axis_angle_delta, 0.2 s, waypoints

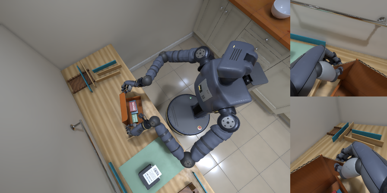R 656 -153 988, 60 42 -68, 60 -80 3, 0, tips 16 43 121, 20 57 124, 5 58 124, -12 58 121, -27 57 109. L 661 115 989, 58 -46 -68, -64 -77 -3, 0, tips 16 -43 121, 21 -56 125, 5 -59 124, -12 -60 122, -28 -56 110. Base. Camera 512 248 1995, -1 -31 -95, -98 18 -5

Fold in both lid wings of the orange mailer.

right position: -1.2 2.8 -0.4; rotation: 0.08 0.02 -1.00 5.7; thumb: 0.1 0.6 -0.2; index: 0.0 -0.7 -0.2; middle: 0.0 -0.3 0.0; ring: 0.0 -0.2 0.0; little: 0.0 0.0 0.0
left position: -1.3 -2.7 -0.5; rotation: -0.04 0.00 1.00 6.0; thumb: 0.1 -0.6 -0.2; index: 0.0 0.7 -0.3; middle: 0.0 0.2 -0.1; ring: 0.0 0.2 -0.1; little: 0.0 -0.1 0.0
base: 0.0 0.0 0.0
